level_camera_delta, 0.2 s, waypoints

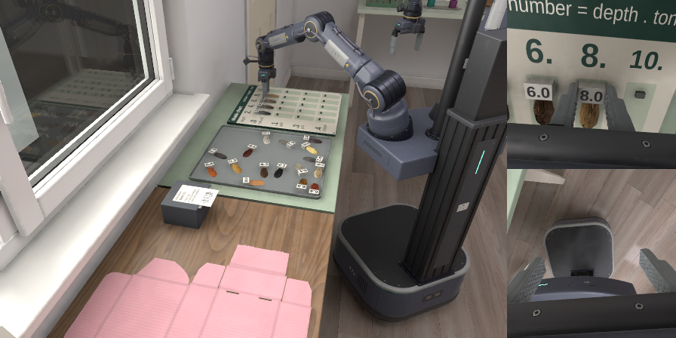R 627 574 1679, 0 100 0, 94 0 35, 110. L 54 787 1725, 1 100 0, 25 0 97, 30. Base. Camera 815, 0 58 82, 100 0 0

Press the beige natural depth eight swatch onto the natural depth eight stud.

R500500500500500500500 L500503500500500501514 B500500500
